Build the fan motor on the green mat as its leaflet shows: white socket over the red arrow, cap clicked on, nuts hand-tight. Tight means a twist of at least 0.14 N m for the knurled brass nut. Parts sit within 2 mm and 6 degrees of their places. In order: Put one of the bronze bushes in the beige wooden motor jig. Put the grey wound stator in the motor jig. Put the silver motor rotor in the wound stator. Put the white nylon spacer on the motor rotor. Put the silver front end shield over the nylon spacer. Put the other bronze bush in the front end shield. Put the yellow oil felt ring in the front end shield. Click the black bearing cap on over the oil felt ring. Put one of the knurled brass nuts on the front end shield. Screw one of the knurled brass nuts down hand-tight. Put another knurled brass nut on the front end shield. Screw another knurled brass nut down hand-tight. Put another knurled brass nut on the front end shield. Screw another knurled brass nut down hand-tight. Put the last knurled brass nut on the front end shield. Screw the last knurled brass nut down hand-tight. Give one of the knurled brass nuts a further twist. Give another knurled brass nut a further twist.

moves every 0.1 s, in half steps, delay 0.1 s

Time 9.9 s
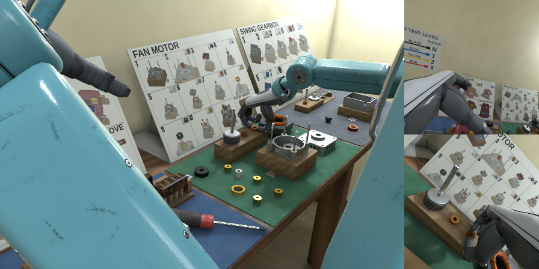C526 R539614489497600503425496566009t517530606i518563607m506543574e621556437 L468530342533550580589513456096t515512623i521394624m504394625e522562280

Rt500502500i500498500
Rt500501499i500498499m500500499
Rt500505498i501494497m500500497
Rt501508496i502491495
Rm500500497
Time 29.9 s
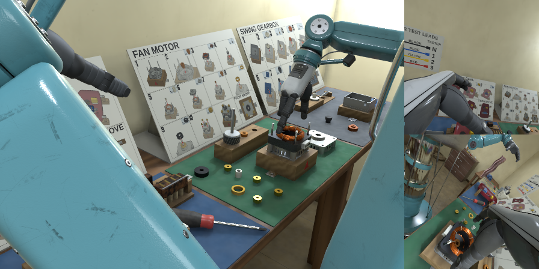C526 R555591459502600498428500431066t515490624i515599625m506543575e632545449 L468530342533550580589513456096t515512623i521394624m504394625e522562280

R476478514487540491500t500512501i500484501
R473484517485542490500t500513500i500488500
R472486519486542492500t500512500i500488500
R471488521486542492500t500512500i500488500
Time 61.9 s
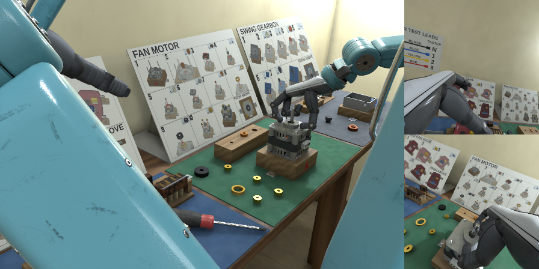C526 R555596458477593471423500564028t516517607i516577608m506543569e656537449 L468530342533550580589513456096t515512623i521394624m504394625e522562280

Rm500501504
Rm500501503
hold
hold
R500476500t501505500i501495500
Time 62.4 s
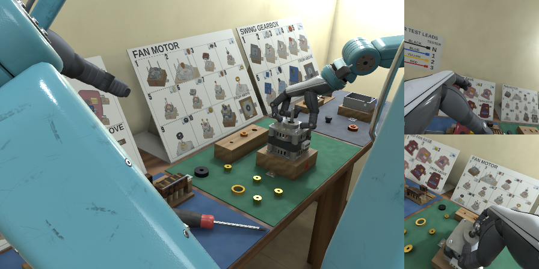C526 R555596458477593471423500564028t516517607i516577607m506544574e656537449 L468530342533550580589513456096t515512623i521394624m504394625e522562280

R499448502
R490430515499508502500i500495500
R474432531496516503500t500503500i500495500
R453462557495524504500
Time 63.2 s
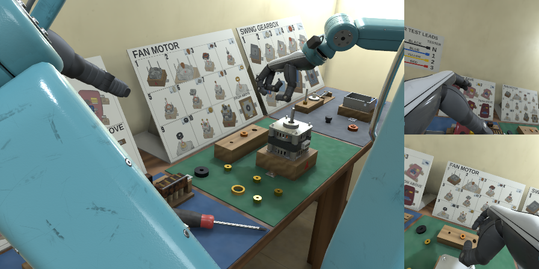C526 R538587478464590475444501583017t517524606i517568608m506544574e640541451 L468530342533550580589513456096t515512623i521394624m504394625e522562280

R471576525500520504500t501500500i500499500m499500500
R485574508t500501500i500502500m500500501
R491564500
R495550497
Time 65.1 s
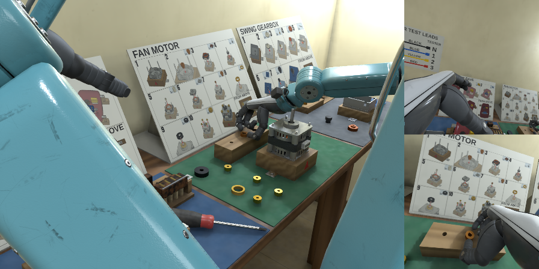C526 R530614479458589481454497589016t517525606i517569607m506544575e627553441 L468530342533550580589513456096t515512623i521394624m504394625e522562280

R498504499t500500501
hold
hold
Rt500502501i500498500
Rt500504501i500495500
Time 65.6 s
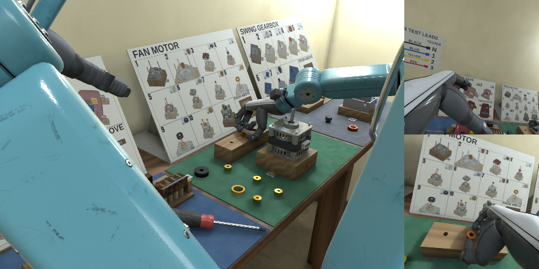C526 R530614479458589481454497589014t517526606i517568607m506544575e627553441 L468530342533550580589513456096t515512623i521394624m504394625e522562280

hold
Rt500503500i500495500
Rt500502500i500495500
Rt500502500i501495500
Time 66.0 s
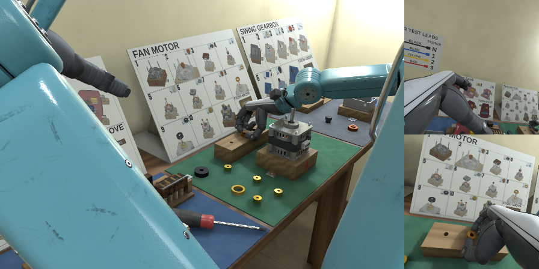C526 R529614479458589481454497589009t518530606i518563608m506544575e627553441 L468530342533550580589513456096t515512623i521394624m504394625e522562280

Rt500502500i501495500
Rt499500500i500499499
Rt500504498i501496497m500500497
Rt500508496i501492495
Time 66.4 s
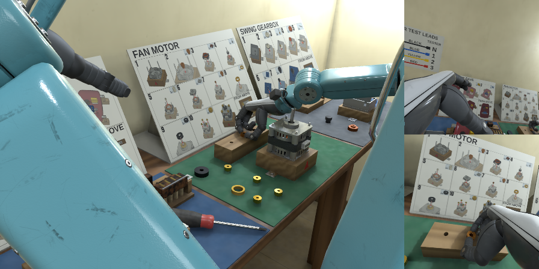C526 R529614479458589481454497589006t518531606i518561607m507544573e627553440 L468530342533550580589513456096t515512623i521394624m504394625e522562280

Rt501509496i502491495m500500497
Rt500510496i502489495m500500497
Rm500500497
Rm500500497
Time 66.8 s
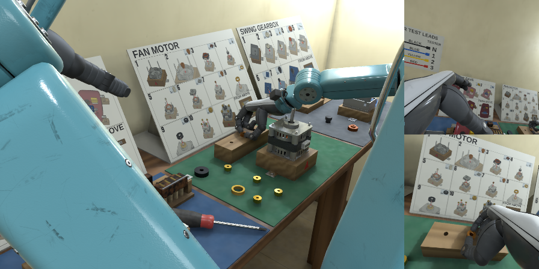C526 R529614479458589482454497589006t519532606i518561608m507544570e627553440 L468530342533550580589513456096t515512623i521394624m504394625e522562280

Rm500500497
R502498501
R502476501m500500497
R502444501t500508496i502490495m500500497
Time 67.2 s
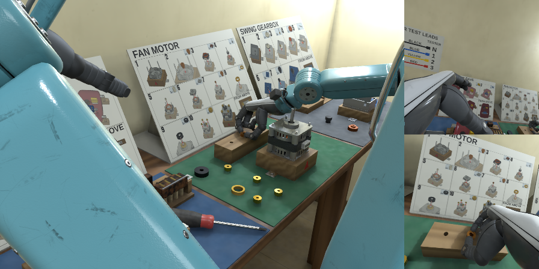C526 R530612479458589482454497589006t518532606i518561608m507544567e627553441 L468530342533550580589513456096t515512623i521394624m504394625e522562280

R506412494502494501500t500504498i501493497m500500497e534472530
R517396486500488500500t500503498i501494497m500501497
R543404466500480500500t500504498i500493497
R568422446500472500500t500505497i501492496
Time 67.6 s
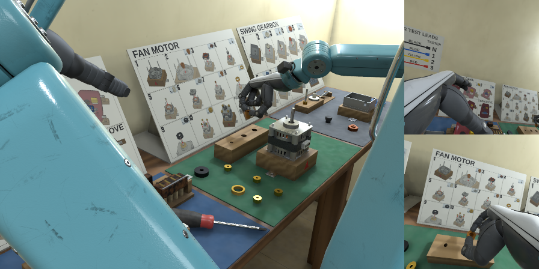C526 R534592476459589479447495585006t518532607i518561608m507545563e638546447 L468530342533550580589513456096t515512623i521394624m504394625e522562280

R578440435498470499500t500507496i501491495
R573452437498470499500t500508496i502490495
R563466447498474499500t500509495i502489494
R551476457498480499500
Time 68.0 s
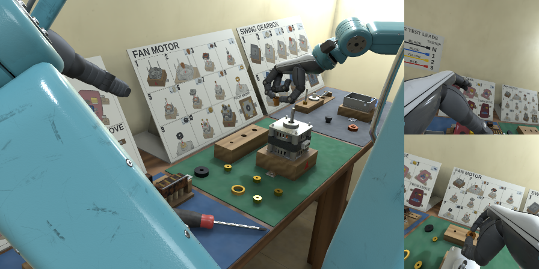C526 R549582463465589472431496572006t518532607i518561608m507545562e656535450 L468530342533550580589513456096t515512623i521394624m504394625e522562280

R535490469497486501500
R521504482497492501500t500508496i502490495
R511506492498496499500t500507496i502491495
R504504497t500503498i501494497
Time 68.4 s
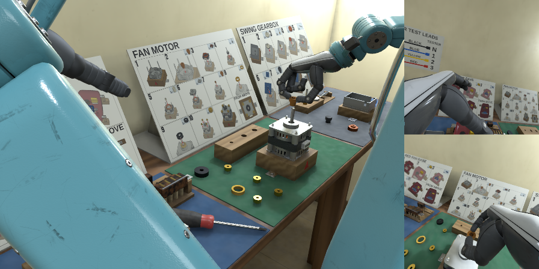C526 R555581458467589469427496568006t518532607i518561608m507545562e661531451 L468530342533550580589513456096t515512623i521394624m504394625e522562280

hold
hold
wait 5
R500502500
hold
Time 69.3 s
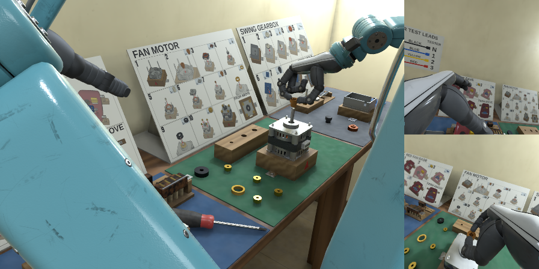C526 R555581458467589469426496568006t518532607i518561608m507545562e661531451 L468530342533550580589513456096t515512623i521394624m504394625e522562280

R502506501
R502508501
R501510498
R500514500
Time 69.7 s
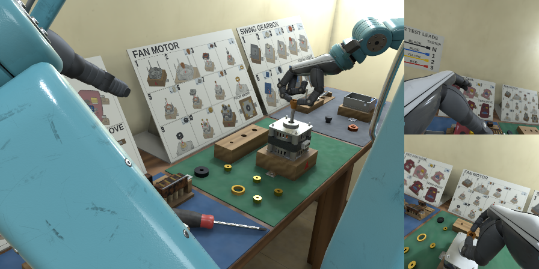C526 R555583458467589469426496568006t518532607i518561608m507545562e661531450 L468530342533550580589513456096t515512623i521394624m504394625e522562280

R500522500
R500532500
R498538499
R498538499
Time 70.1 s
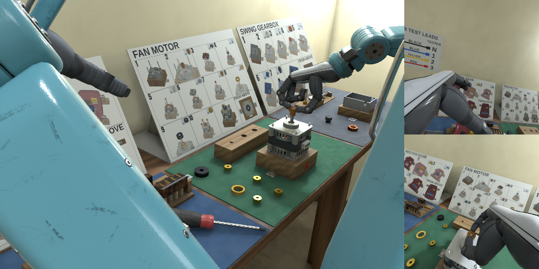C526 R555590458467589469426497568006t518532607i518561608m507545562e660534449 L468530342533550580589513456096t515512623i521394624m504394625e522562280

R500530500
R500520500
R500510500
hold
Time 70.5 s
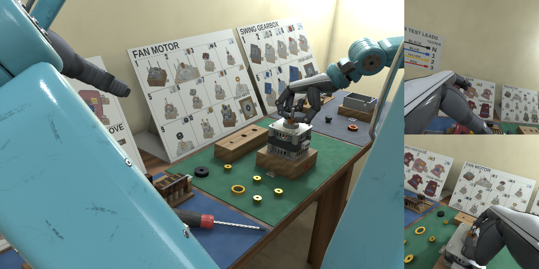C526 R555594458467589469426496568006t518532607i518561608m507545562e659536448 L468530342533550580589513456096t515512623i521394624m504394625e522562280

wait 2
Rt500502499i501497499
Rt501500500i500499500
Rt500499500i500501500
Rt500498500i500502499
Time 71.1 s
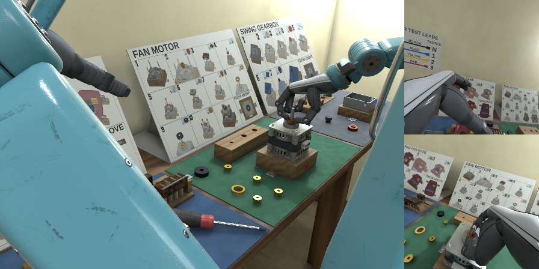C526 R555594458467589469426496568007t519531607i518562609m507545562e659536448 L468530342533550580589513456096t515512623i521394624m504394625e522562280

Rt500497500i500502500
Rt499497500i499503500
Rt499495500i499506500m500499504
Rt499497500m500499506
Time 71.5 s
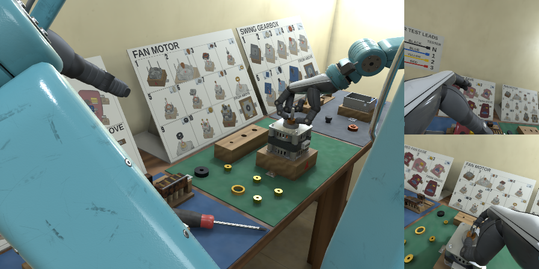C526 R555594458467589469426496568012t518528607i517564608m507545563e659536448 L468530342533550580589513456096t515512623i521394624m504394625e522562280

Rm500500507
Ri500501500m500500506
Rm500500506
hold
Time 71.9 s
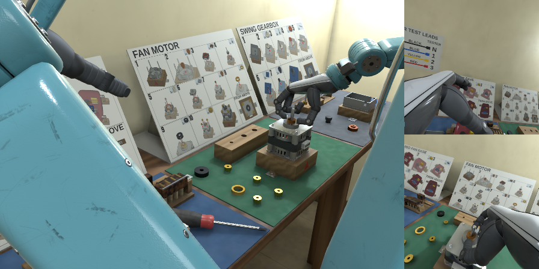C526 R555594458467589469426496568016t518525607i517569608m507544572e659536448 L468530342533550580589513456096t515512623i521394624m504394625e522562280

hold
R500472500t499495500i499505499
R497448496500502500500t499494500e506476515
R482448479500512500500
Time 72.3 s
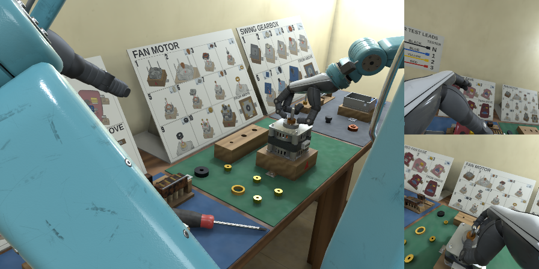C526 R555588458467589469427496568021t517522607i517572607m507544574e660534449 L468530342533550580589513456096t515512623i521394624m504394625e522562280

R463470459499522497500i500502500
R447516442499534497500
R439556433499542497500
R435578426499544497500
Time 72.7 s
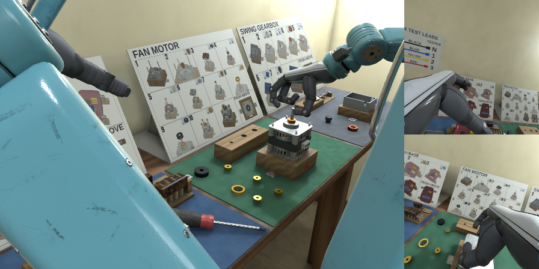C526 R546588449463589475441498580024t517520607i517574607m507544574e650550440 L468530342533550580589513456096t515512623i521394624m504394625e521562280

R436584429500544496500
R440582434500542496500e416572395
R446574439501538498500e422550405
R455562448501530498500e434532421
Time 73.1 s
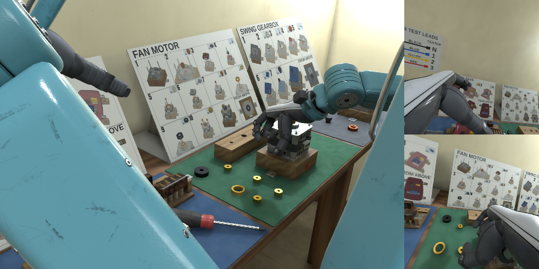C526 R533605436459590486468500595024t517520607i517574607m507544574e633566418 L468530342533550580589513456096t515512623i521394624m504394625e521562280

R465552460501524498500e443520437
R475540475501516498500
R483528486500510500500
R492514493
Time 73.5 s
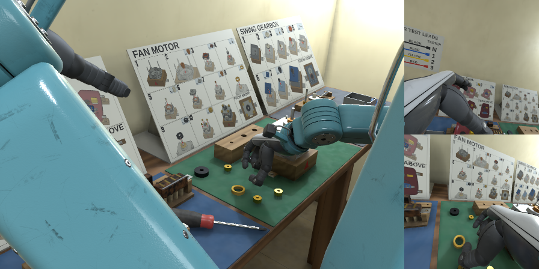C526 R526616428458591493484500599024t517520607i517574607m507544574e624569409 L468530342533550580589513456096t515512623i521394624m504394625e521562280

hold
R500502500
hold
hold
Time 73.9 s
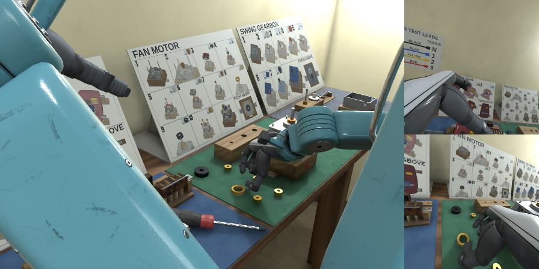C526 R525616428458590494485500599024t517520607i517574607m507544574e623569408 L468530342533550580589513456096t515512623i521394624m504394625e521562280

hold
R494514499
R489528499
R486530497
R488526498
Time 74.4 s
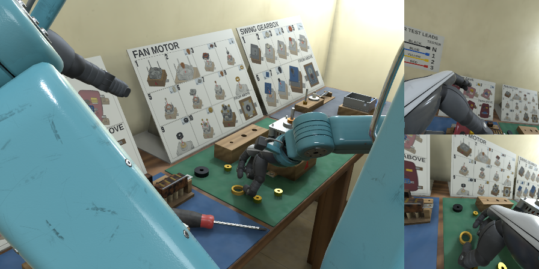C526 R524621428458590494485500599024t517520607i517574607m507544574e621569407 L468530342533550580589513456096t515512623i521394624m504394625e521562280

R489520499
R494516499
hold
R500504500
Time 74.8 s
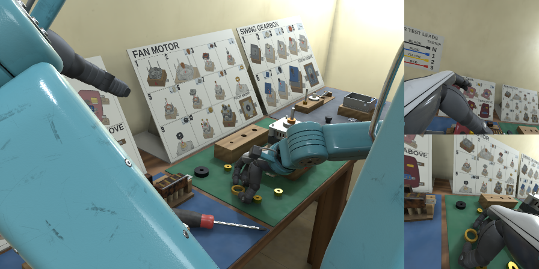C526 R522624428458590493485500599024t517520606i517574607m507544574e619569406 L468530342533550580589513456096t515512623i521394624m504394625e521562280

hold
hold
Rt500504500i500495500
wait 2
Rt500504500i501495500
hold
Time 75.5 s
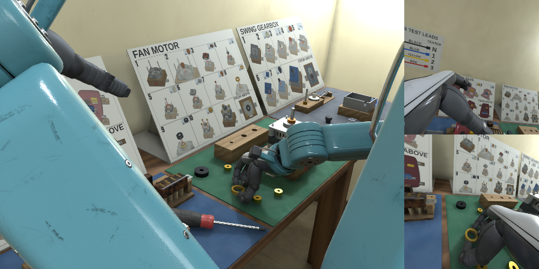C526 R522624428458590493485500599019t517522606i517569607m507544574e619569406 L468530342533550580589513456096t515512623i521394624m504394625e521562280

Ri501495500
Rt500503500i500498500
Rt499501499i500498499
Rt500504499i501496498m500500497
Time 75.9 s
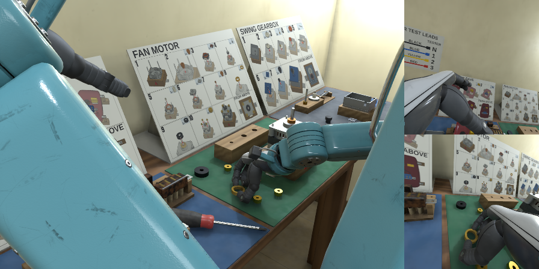C526 R522624428458590493485500599015t518524606i518566608m507544574e618569406 L468530342533550580589513456096t515512623i521394624m504394625e521562280

Rt500507498i501493497
Rm500500497
Rt500508498i501491497m500500497
Rm500500497
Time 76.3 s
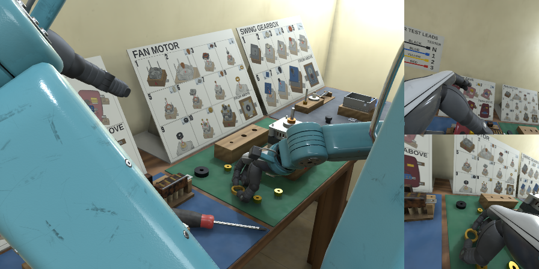C526 R522624428458590493485500599014t518526606i517566608m507544570e619569406 L468530342533550580589513456096t515512623i521394624m504394625e521562280

Ri502490496m500500497
Rm500500497
R504490505501496498500
R511466513501490498500m500500497
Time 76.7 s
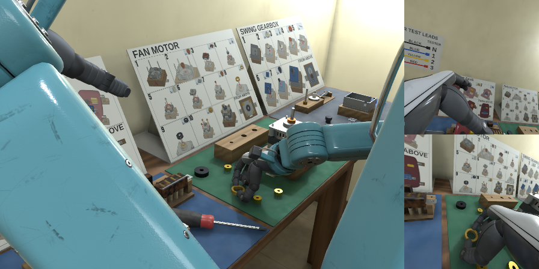C526 R522623428458591493484500599014t518526607i518566608m507544567e619569407 L468530342533550580589513456096t515512623i521394624m504394625e521562280

R526442528500482500500t499506497i501492496m500500497e545492552
R543428542498472499500t499503498i500494498e567480577
R557420554498464499500t500504498i501493497m500501498e581466594
R562414561500460500500t499505498i501492497e586450601
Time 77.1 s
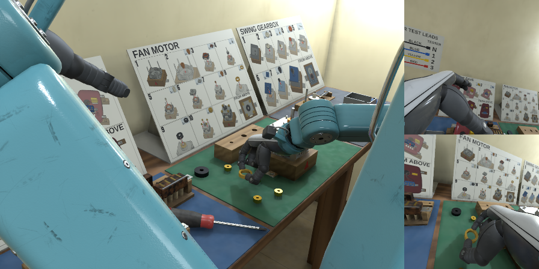C526 R531609436461591485466500594014t518526607i517566608m507544563e632565421 L468530342533550580589513456096t515512623i521394624m504394625e522562280

R563414564500460500500t500506497i502491496e585434603
R564416562499460502500t500507497e582418601
R562420561499462502500i502490496
R558428556498466499500
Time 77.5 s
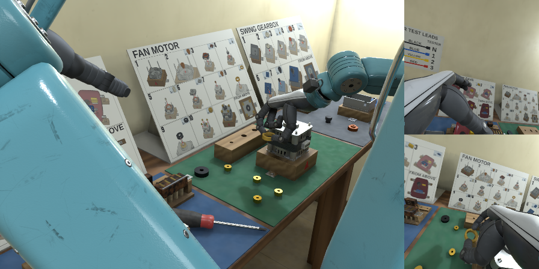C526 R544592448466591475441499580014t518526607i518566608m507545563e649549442 L468530342533550580589513456096t515512623i521394624m504394625e521562280

R550440550498470499500
R544456544500474500500
R534478534500482500500
R521500520497490501500t500506497i501491496
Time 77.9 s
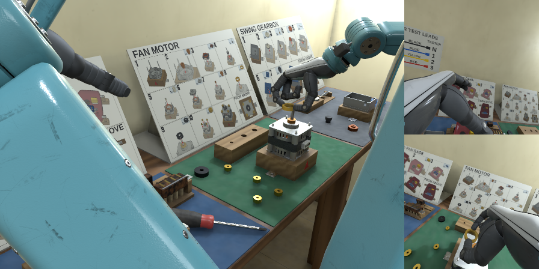C526 R554582457471591470427500568014t518526607i518566608m507545563e659533451 L468530342533550580589513456096t515512623i521394624m504394625e521562280

R509512509497494501500t500503498i501494497
Rt499502498
hold
Ri500495498
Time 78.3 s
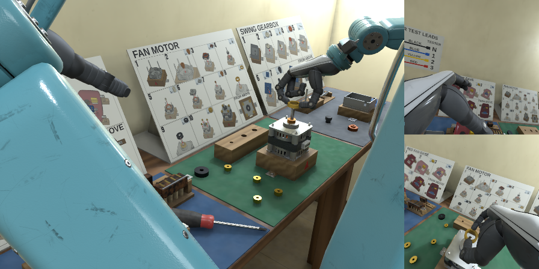C526 R555584458472590468425500566014t518526607i518566608m507545563e659532451 L468530342533550580589513456096t515512623i521394624m504394625e521562280

Rm500500501
hold
hold
R500510500
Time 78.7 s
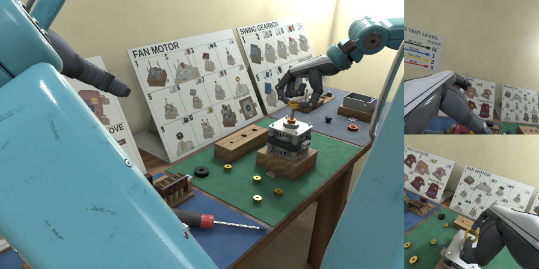C526 R555584458472590468425500566014t517526607i517566608m507545564e659532451 L468530342533550580589513456096t515512623i521394624m504394625e521562280

R500522500
R500528500
R497528501
R498524499
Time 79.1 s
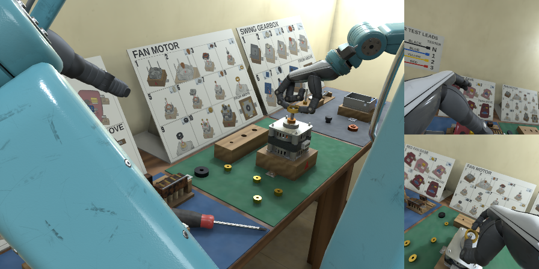C526 R555589458472590468425500566014t517526607i517566608m507545564e659534450 L468530342533550580589513456096t515512623i521394624m504394625e521562280

R500518500
R500514500
R500512500
R500510500
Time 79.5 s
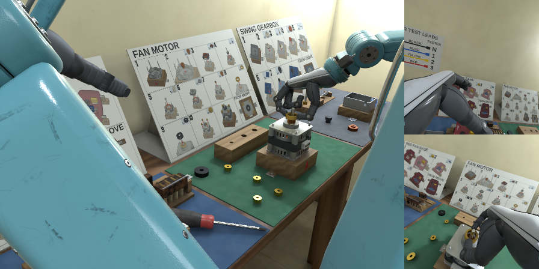C526 R555592458472590468425500566014t517526607i517566608m507545564e658536449 L468530342533550580589513456096t515512623i521394624m504394625e521562280

R500510500
R500508500
R500506500
hold
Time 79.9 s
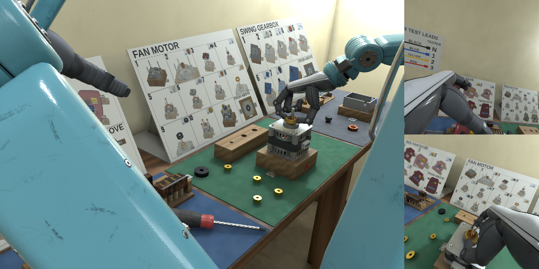C526 R555594458472590468425500566014t517526607i517566608m507545564e658536449 L468530342533550580589513456096t515512623i521394624m504394625e521562280

hold
hold
Rt500501500i501497499
Rt500500501i500499500
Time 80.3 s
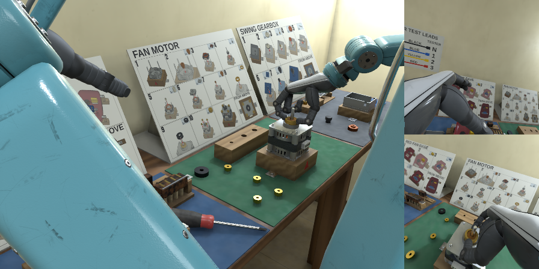C526 R555594458472590468425500566014t517526607i517566608m507545564e658537449 L468530342533550580589513456096t515512623i521394624m504394625e521562280

Rt500499500i500501500
Rt500498500i500502500
Rt500497500i500503500
Rt499496500
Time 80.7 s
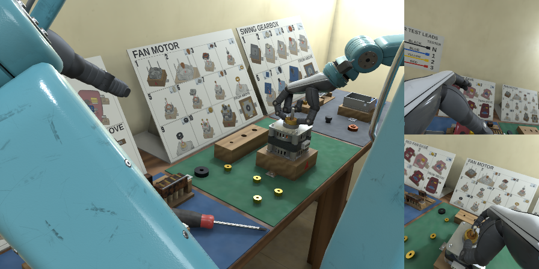C526 R555594458472590468425500566017t517524607i517568609m507545564e658537449 L468530342533550580589513456096t515512623i521394624m504394625e521562280

Rt499495499i499506499m500499504
Rt499497499m500499507
Ri499503499m500499507
Rm500500506
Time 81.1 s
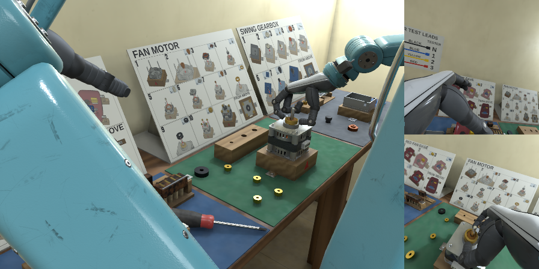C526 R555594458472590468425500566024t516520606i516574608m507544570e658537449 L468530342533550580589513456096t515512623i521394624m504394625e521562280

hold
Rm500500503
hold
hold
R490476497503500499500t500497500i500503500
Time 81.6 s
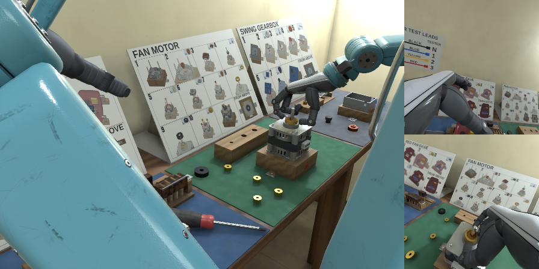C526 R555594458472590468425500566024t516520606i516574607m507544574e658537449 L468530342533550580589513456096t515512623i521394624m504394625e521562280

R473458495505500496500
R439476487506500494500
R408508480506500494500
R394536477507500495500
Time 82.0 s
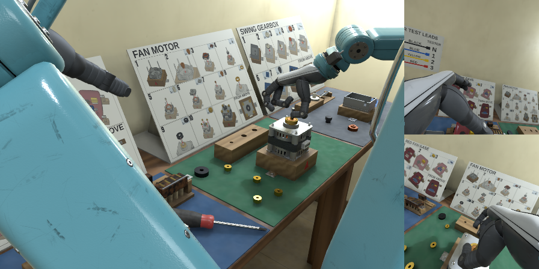C526 R540591455475593472425500566028t516517606i516576608m507544574e647542449 L468530342533550580589513456096t515512623i521394624m504394625e521562280

R393552479507500495500
R396560478508500493500e385538472
R399560477508500493500e387526469
R407556479507500495500
